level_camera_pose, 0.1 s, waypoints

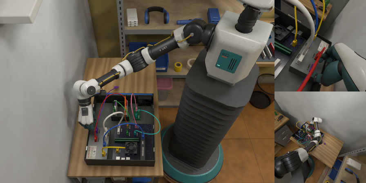R -228 1091 578, 16 99 -2, -2 -2 -100, 18, tips 15 23 124, 15 70 125, 6 43 73, -10 41 65, -21 39 59. Base. Camera 1215, 0 81 59, 100 0 0
R443773395516599498498498400018t500500500i500500500m500500500r500500500l500500500 B500500500

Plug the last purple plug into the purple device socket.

R435766401515599498498498400018t500499499m500501501r500499500
